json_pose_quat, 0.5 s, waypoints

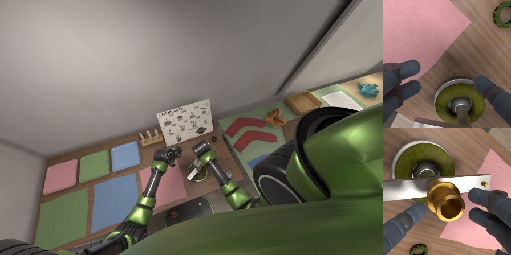R 340 -165 184, -18 26 -95, -54 78 32, 44, tips 0 -31 146, 12 30 146, -12 30 146. L 425 -33 167, 0 0 -100, 60 -80 0, 55, tips 0 37 145, 12 -36 146, -12 -35 146. Base. Head -20 58. Camera 97 -24 1073, 50 -18 -85, -34 -94 0
{"right": {"position": [0.340, -0.165, 0.184], "rotation": [0.048, 0.294, -0.942, -0.153], "gripper": 0.044, "thumb": [0.000, -0.031, 0.146], "index": [0.012, 0.030, 0.146], "middle": [-0.012, 0.030, 0.146]}, "left": {"position": [0.425, -0.033, 0.167], "rotation": [0.001, -0.948, -0.319, -0.001], "gripper": 0.055, "thumb": [0.000, 0.037, 0.145], "index": [0.012, -0.036, 0.146], "middle": [-0.012, -0.035, 0.146]}, "base": [0.000, 0.000, 0.000], "head": [-0.350, 1.013]}

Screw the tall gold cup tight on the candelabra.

{"right": {"position": [0.342, -0.163, 0.183], "rotation": [0.096, 0.600, -0.785, -0.125], "index": [0.012, 0.030, 0.147]}, "left": {"position": [0.425, -0.032, 0.167], "gripper": 0.056}, "head": [-0.352, 1.013]}
